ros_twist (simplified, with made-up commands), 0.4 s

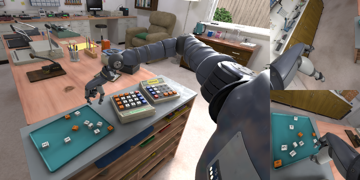R 521 -381 97, -4 11 -99, 97 26 -1, 15, tips 15 26 124, 15 68 126, 6 44 74, -10 40 66, -21 39 60. L 504 197 294, 0 0 -100, -100 0 0, 96, tips 15 12 123, 21 -106 124, 4 -106 125, -13 -107 122, -28 -104 102. Base. Camera 255 123 534, 13 -83 -55, -98 -19 6

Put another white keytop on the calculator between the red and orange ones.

right_twist: {linear: {x: 0.007, y: 0.040, z: 0.006}, angular: {x: 0.18, y: 0.09, z: 0.58}}
right_gripper: {position: 0.015}
right_thumb: {thumb_x: 0.000, thumb_y: 0.000, thumb_z: 0.000}
right_index: {index_x: 0.000, index_y: 0.000, index_z: 0.000}
right_middle: {middle_x: 0.000, middle_y: 0.000, middle_z: 0.000}
right_ring: {ring_x: 0.000, ring_y: 0.000, ring_z: 0.000}
right_little: {little_x: 0.000, little_y: 0.000, little_z: 0.000}
left_twist: {linear: {x: 0.000, y: 0.000, z: 0.000}, angular: {x: 0.00, y: 0.00, z: 0.00}}
left_gripper: {position: 0.096}
left_thumb: {thumb_x: 0.000, thumb_y: 0.000, thumb_z: 0.000}
left_index: {index_x: 0.000, index_y: 0.000, index_z: 0.000}
left_middle: {middle_x: 0.000, middle_y: 0.000, middle_z: 0.000}
left_ring: {ring_x: 0.000, ring_y: 0.000, ring_z: 0.000}
left_little: {little_x: 0.000, little_y: 0.000, little_z: 0.000}
cmd_vel: {linear: {x: 0.000, y: 0.000}, angular: {z: 0.000}}
